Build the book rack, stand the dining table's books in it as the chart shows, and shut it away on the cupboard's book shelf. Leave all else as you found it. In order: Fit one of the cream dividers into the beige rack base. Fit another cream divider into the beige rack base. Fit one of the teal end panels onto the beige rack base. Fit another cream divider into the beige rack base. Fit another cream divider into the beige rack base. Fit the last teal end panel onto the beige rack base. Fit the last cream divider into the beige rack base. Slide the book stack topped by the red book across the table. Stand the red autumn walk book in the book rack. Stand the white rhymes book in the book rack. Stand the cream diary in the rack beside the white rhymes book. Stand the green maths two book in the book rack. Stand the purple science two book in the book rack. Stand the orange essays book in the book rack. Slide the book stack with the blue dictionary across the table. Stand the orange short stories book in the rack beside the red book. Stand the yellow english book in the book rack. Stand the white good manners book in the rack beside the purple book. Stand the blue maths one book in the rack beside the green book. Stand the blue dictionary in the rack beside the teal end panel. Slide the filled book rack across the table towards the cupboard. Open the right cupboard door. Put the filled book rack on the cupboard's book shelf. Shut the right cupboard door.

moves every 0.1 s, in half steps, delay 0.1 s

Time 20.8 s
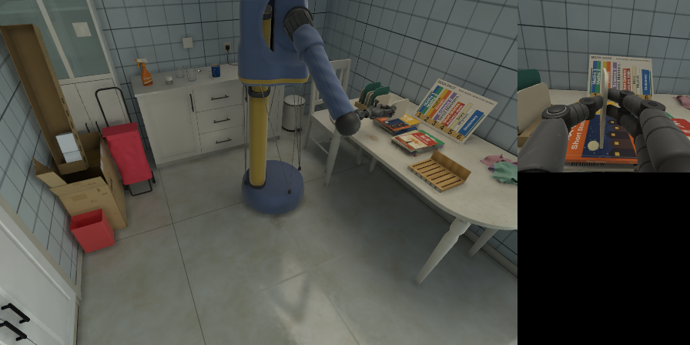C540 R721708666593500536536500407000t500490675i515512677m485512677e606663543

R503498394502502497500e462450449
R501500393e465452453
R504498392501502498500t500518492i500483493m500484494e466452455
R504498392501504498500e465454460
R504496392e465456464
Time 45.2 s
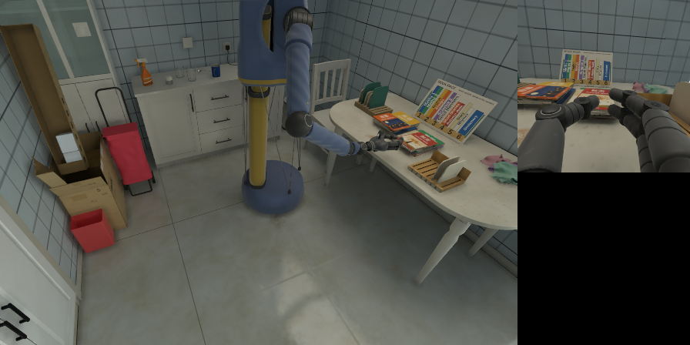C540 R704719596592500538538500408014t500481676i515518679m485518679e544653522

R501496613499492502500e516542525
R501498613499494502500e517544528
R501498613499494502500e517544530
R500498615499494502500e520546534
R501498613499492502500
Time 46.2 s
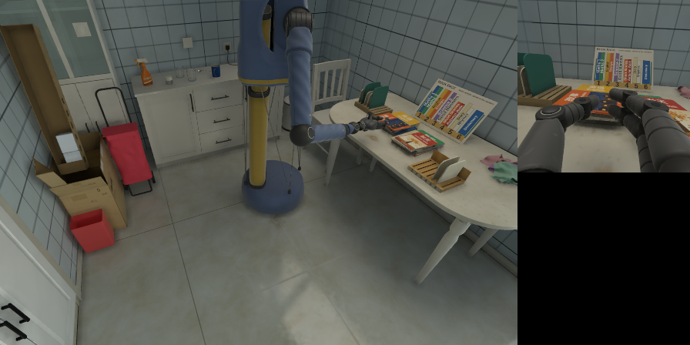C540 R704719655588504548548500412014t500481676i515518679m485518679e553679542

R500500615499492502500e528548552
R501498613497494501500e529548555
R501498613499494502500e529546558
R501498613499494502500e530544561
R501498613498494503500e531542563
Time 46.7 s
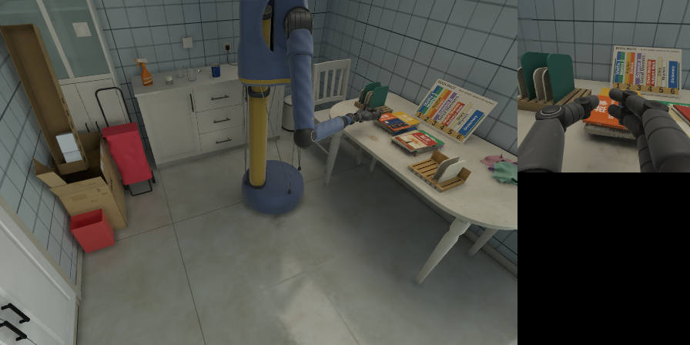C540 R704719681585505552552500414014t500481676i515518679m485518679e560692557

R501498613498494503500e532542566
R501502613499494502500e533540567
R499506607499494502500
R499510596
R501512579
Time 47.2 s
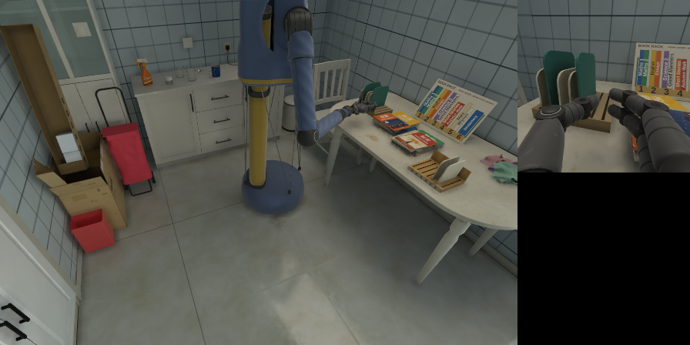C540 R705721713583507556556500417014t500481676i515518679m485518679e568704575

R502514565
R501512551
R500508537e511510525
R499506522
R499502511
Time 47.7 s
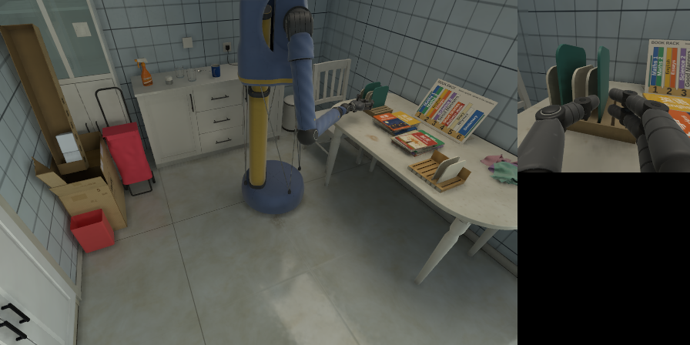C540 R705724727582507556556500417014t500481676i515518679m485518679e571710589

R499498506
hold
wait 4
R497500501
hold
hold
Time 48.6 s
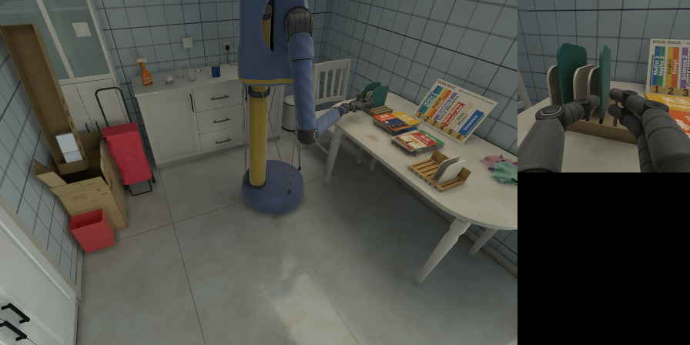C540 R705724728582507556556500417014t500481676i515518679m485518679e571711590

hold
R510498510
R520500521
R526500524
R524502523
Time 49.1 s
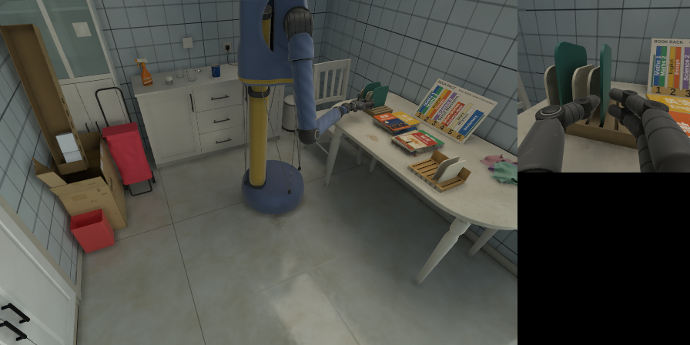C540 R708725730582507556557500417014t500481676i515518679m485518679e573711593

R524498523
R522500522
R513500514
Rt500498501
hold
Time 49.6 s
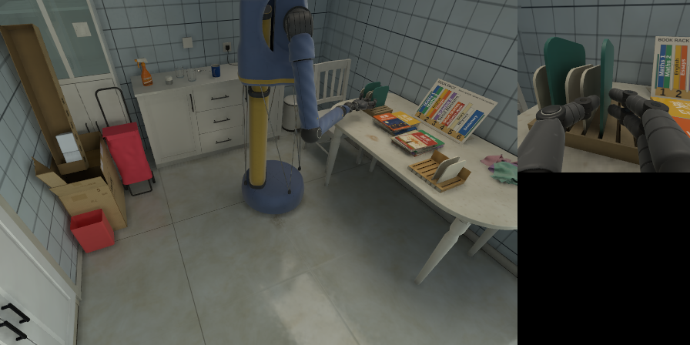C540 R713725734582507556557500418013t500483676i515518679m485518679e577712598

R499496502501500498500t500502501i500494499m500494499
Rt500503501
Rt500503501i500494500m500494500
Rt500505500i500496500m500495500
Rt500501500i500495500m500501500
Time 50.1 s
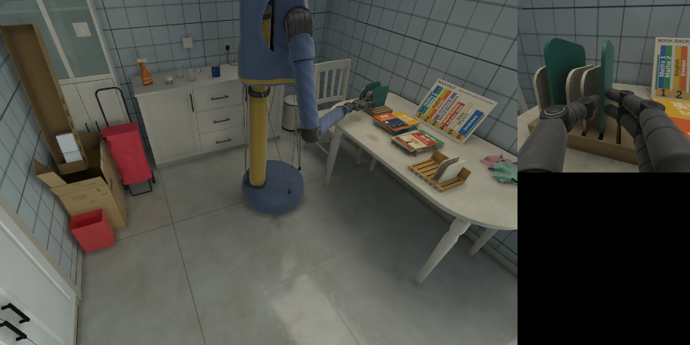C540 R713725735582507557557500418005t500485677i515512678m485513678e577712598

Rt500504498i500497499m500497499
Rt500513494i500491496m500490496
Rt500521490i500486493m500484493
R498498503t500522489i500484492m500484493
Ri500484492m500484493
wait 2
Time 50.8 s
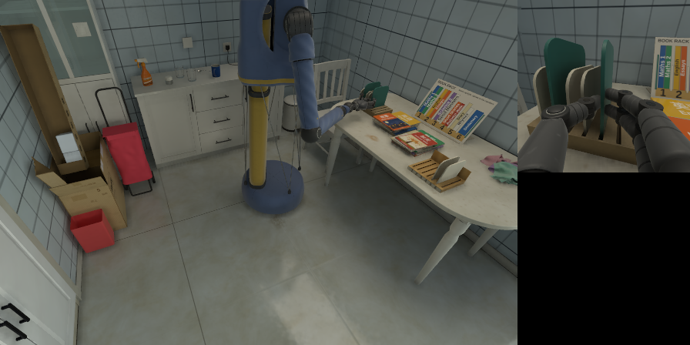C540 R713725735582507556556500417001t500487676i515510678m485511678e577713599

R497470501e512492486
R498444499
R498430492501506498500
R492438482499514497500
R489450466500526496500
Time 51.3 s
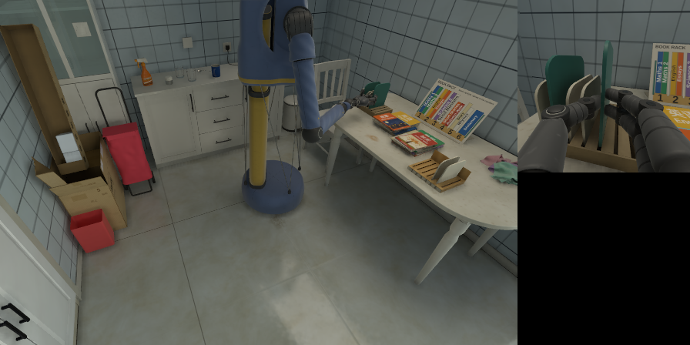C540 R713716734583507555555500416000t500487676i515510678m485511677e578712597

R489460450503532495500e447520532
R489470425504524493500e456504493
R496474401503514495500e468484443
R500478390e476472416
R498480393502502497500e479466410
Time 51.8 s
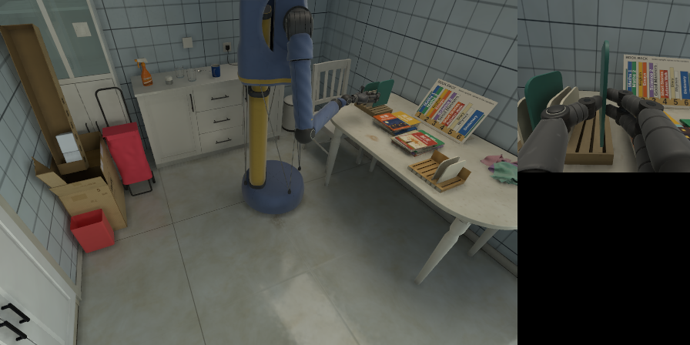C540 R712706716592503538538500408000t500488675i515511678m485511678e568713595

R498482393500502496500e478460409
R497482395500502496500e479456410
R498480393502502497500e478452412
R498482393502502497500e478450412
R499480392502502497500e479446415
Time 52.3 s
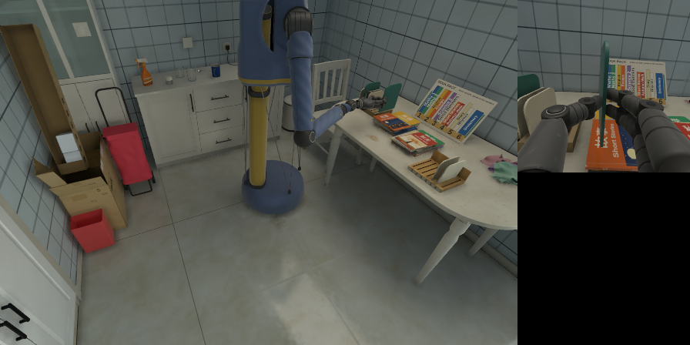C540 R712702688593501537537500407000t500488675i515511678m485511678e562702572

R498482393502504497500e477444418
R499480392
R500482394500502496500
R500480394500502496500t500519491i500482492m500483492
R499480392e479432428
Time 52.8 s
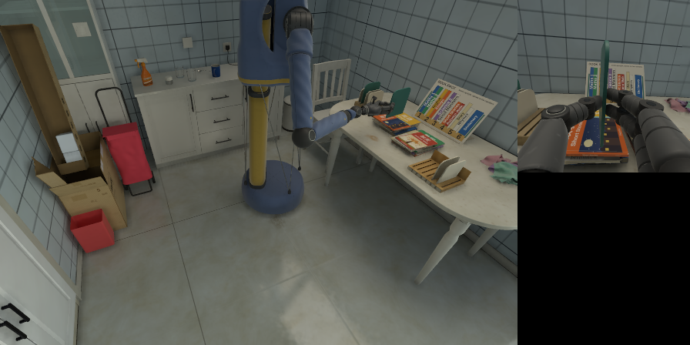C540 R712698662594499535535501406000t500488675i515511678m485511678e557687550

R499480392502502497500e480426429
R498482393502504497500e481428436
R498480393
R498480393
R498480393502502497500
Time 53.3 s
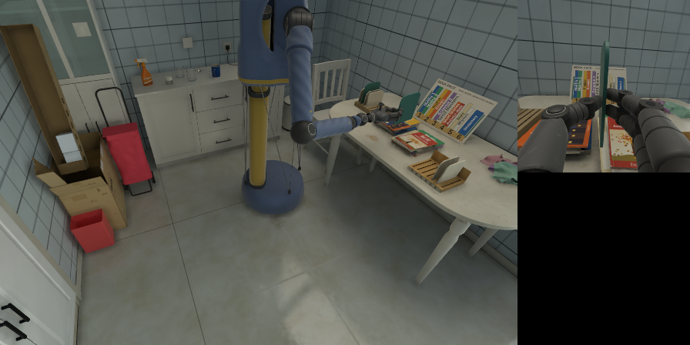C540 R713694630594496533533501406000t500488676i515511678m485511678e552668533

R500480394
R498480393502504497500e485430457
R498480393e489430459
R498480393500504496500e488434464
R500482394
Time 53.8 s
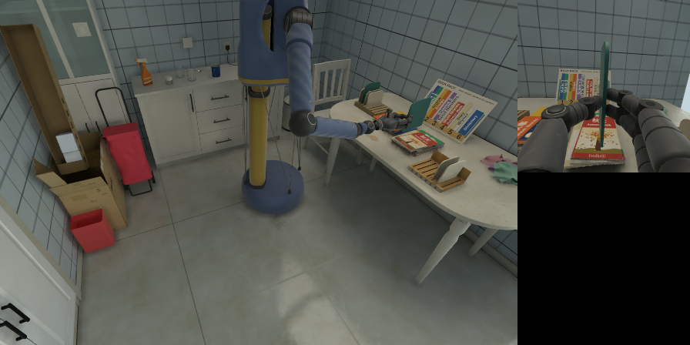C540 R713690604595495532532502405000t500488676i515511678m485511678e547649520

R503480394502502497500
R507484394502502497500
R516484394
R527490396
R536492399e515488494
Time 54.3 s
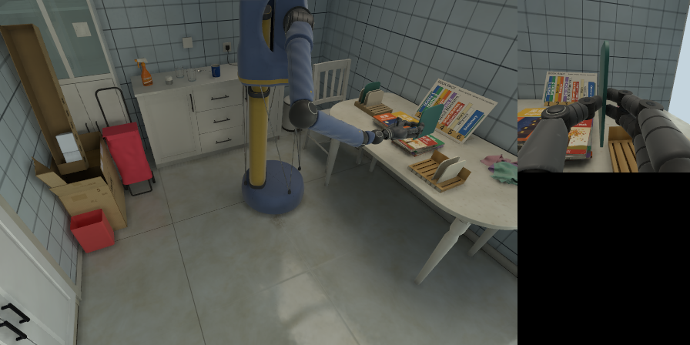C540 R715686573595492531531502405000t500488676i515511678m485511678e546635513

R540494401500502500500e520496497
R543494400e518504501
R543496400e520514505
R543494400e526520508
R541496404e527522509
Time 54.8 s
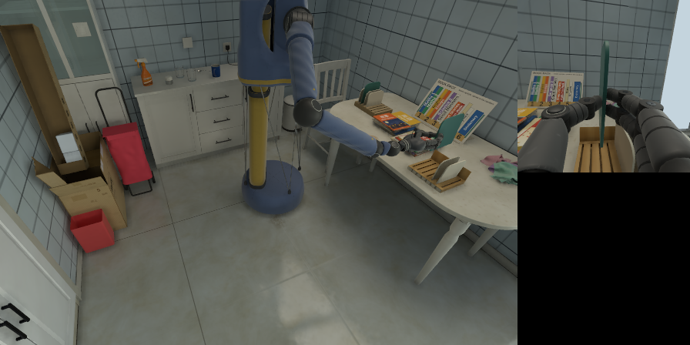C540 R727685546595492531531502405000t500488676i515511678m485511678e550633512

R539494407e531524510
R535496418e530526512
R524494445e522520510
R510496474e515514506
hold
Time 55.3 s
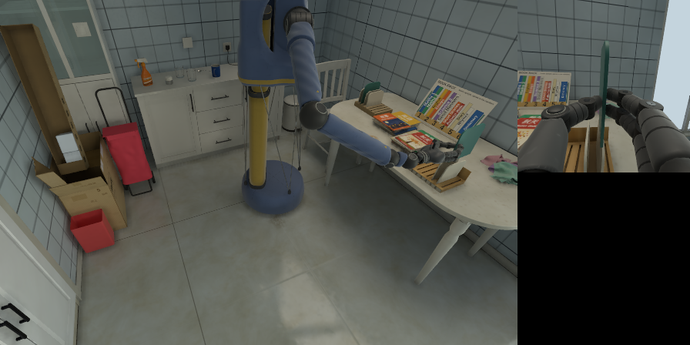C540 R737685523595492531531501405000t500488676i515511678m485511678e557637514

hold
R498494503t500518492i500481491
hold
hold
hold
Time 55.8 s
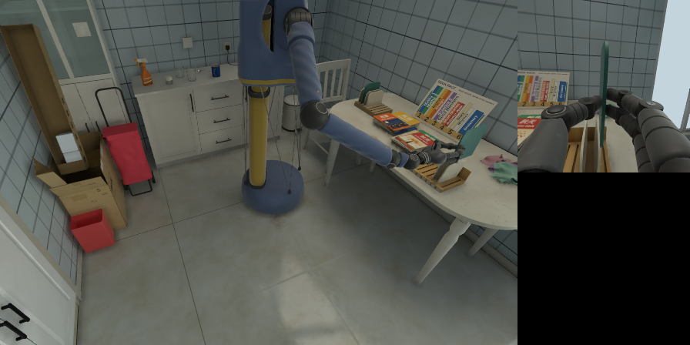C540 R737685522595492530531501405000t500488676i515510678m485511678e557637514

hold
R498492503
hold
hold
hold
R508518477
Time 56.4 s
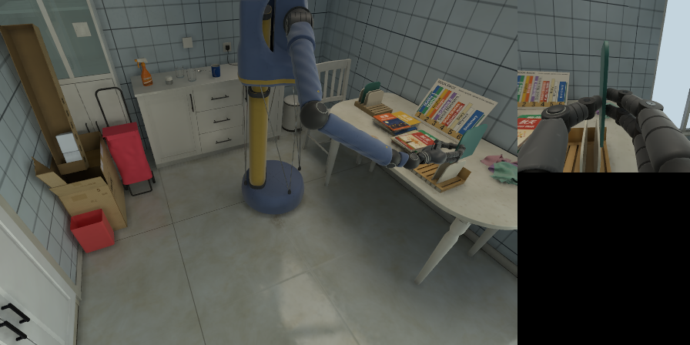C540 R737685522595492530531501405000t500488676i515510678m485511678e557637514

R517542457e529562530
R513564468e528580541
R504574489
R496580503
R496576503
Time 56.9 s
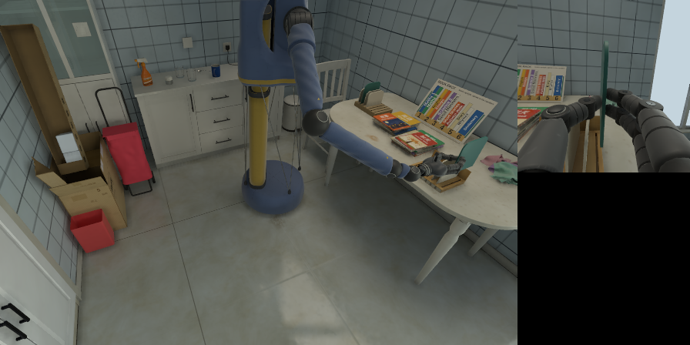C540 R740700516595492531531501405000t500488676i515510678m485511678e562649520

R498566503
R498554503
R498538503500502500500
R496524503
R497510501
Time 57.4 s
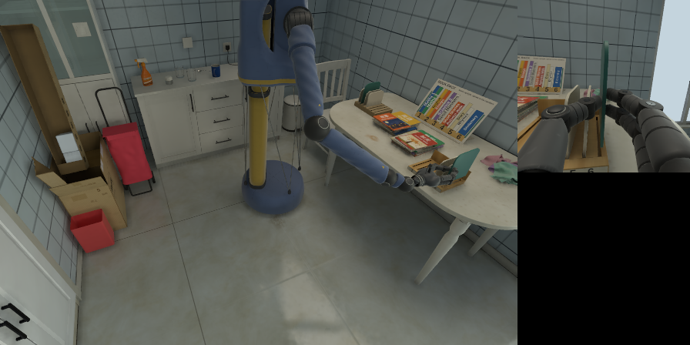C540 R740716516595492530530502405000t500488676i515510678m485511678e566660528

R497502501
R499498502
hold
hold
hold
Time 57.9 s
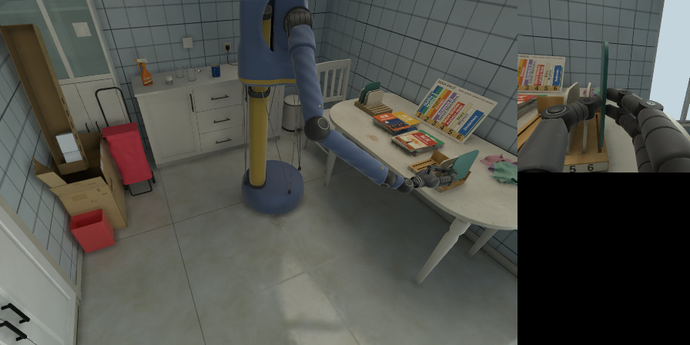C540 R740717516595492530530501405000t500488676i515510678m485511678e567662529

R508506507501494498500
R515516511502488497500
R513520510502490497500
R504518505
R495516502499500502500
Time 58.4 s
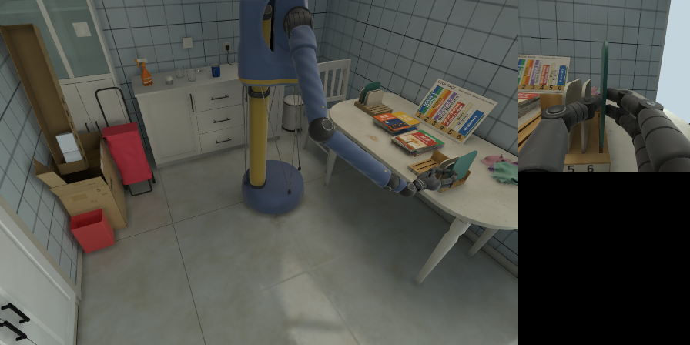C540 R743721517593490535535502407000t500488676i515510678m485511678e573665532

R491512500497500505500
R496506500495500509500
R501500503494500510500
R501498503495500509500t500518492i500481490m500483492
hold
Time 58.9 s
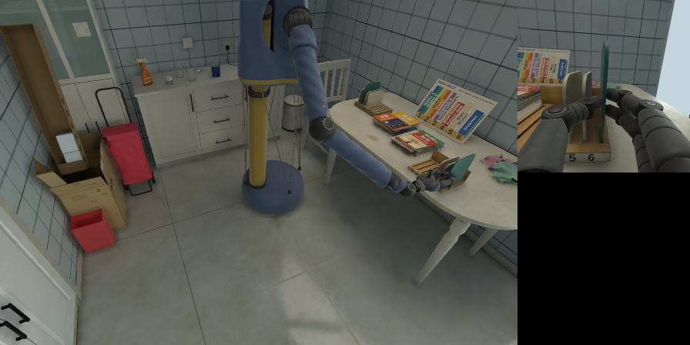C540 R742725517593497536536501407000t500488676i515510678m485511678e573663531

hold
hold
hold
hold
Rt500513495i500486494m500488495
